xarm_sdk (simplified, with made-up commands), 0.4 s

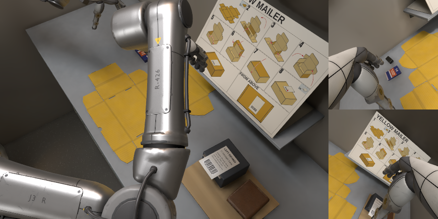R 622 -242 1220, 0 0 -100, 100 0 0, 104, tips 9 -10 133, 25 112 135, 7 113 135, -11 113 131. L 657 233 1066, -5 -1 -100, -100 1 5, 104, tips 9 10 133, 25 -112 135, 7 -113 135, -11 -113 131. Base. Camera 312 -652 1772, 32 49 -81, 82 -57 -2
right.set_servo_cartesian([622.2, -242.2, 1220.4, -179.8, 0.0, 90.0])
right.set_gripper_position(850)
right.move_thumb(8.8, -10.0, 133.1)
right.move_index(24.9, 112.3, 134.9)
right.move_middle(6.5, 112.7, 135.3)
right.move_ring(-11.4, 113.1, 131.3)
left.set_servo_cartesian([656.7, 233.1, 1065.6, 176.9, -0.5, -90.7])
left.set_gripper_position(850)
left.move_thumb(8.8, 10.0, 133.1)
left.move_index(24.9, -112.4, 134.9)
left.move_middle(6.5, -112.6, 135.3)
left.move_ring(-11.4, -113.2, 131.3)
base.move(0.0, 0.0, 0.0)

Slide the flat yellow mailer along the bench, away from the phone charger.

right.set_servo_cartesian([621.3, -242.0, 1220.9, -179.9, 0.0, 90.0])
right.move_thumb(8.8, -9.9, 133.1)
left.set_servo_cartesian([639.1, 222.1, 932.7, 175.3, 0.0, -94.9])
left.move_thumb(8.8, 9.9, 133.1)
